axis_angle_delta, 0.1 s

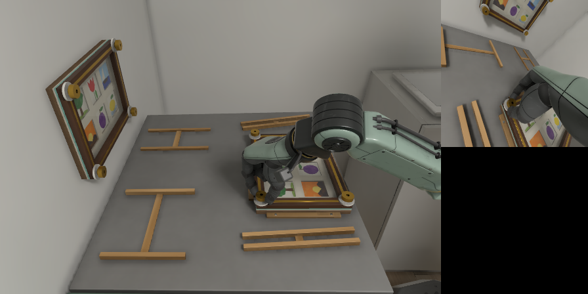R 506 392 835, 3 -1 -100, 100 -6 3, 8, tips 16 36 148, 24 73 150, 8 54 83, -14 50 74. Base. Camera 186 765 1306, 63 -52 -58, -66 -75 -4

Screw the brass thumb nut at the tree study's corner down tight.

position: 0.0 0.1 0.1; gripper: 0.0; thumb: 0.5 0.5 -0.1; index: -0.2 -0.4 -0.1; middle: 0.0 0.0 -0.1; ring: 0.0 0.0 0.0
base: 0.0 0.0 0.0
